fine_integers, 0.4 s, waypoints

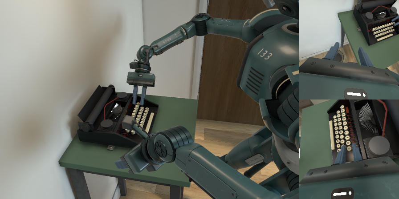R 520 -80 857, 0 69 -72, 100 1 1, 21. L 444 282 944, 60 -36 -71, -53 -85 -1, 60. Base. Camera 282 700 1444, 19 -79 -58, -98 -22 -3
51953,-8045,85673,-17645,-17826,-7156,2101,44378,28209,94437,26321,-7520,10794,5991,0,0,0

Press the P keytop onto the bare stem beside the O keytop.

51716,-7734,88936,-17903,-17710,-7188,6101,44359,28208,94392,26322,-7517,10792,5991,10,-18,0
